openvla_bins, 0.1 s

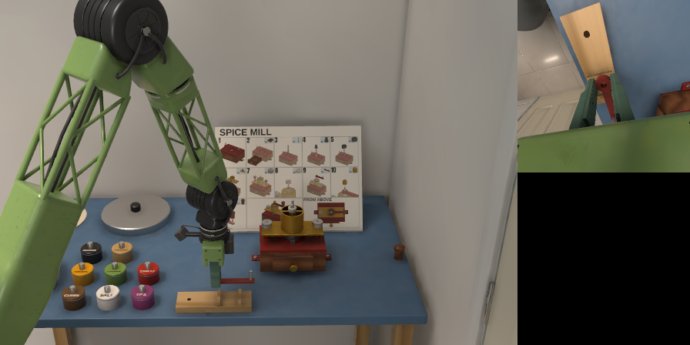R -102 264 1551, 1 89 46, -1 -46 89, 23. Base. Camera 1002, -1 -89 -46

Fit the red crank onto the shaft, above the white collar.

140 113 133 128 128 128 0 128 128 128
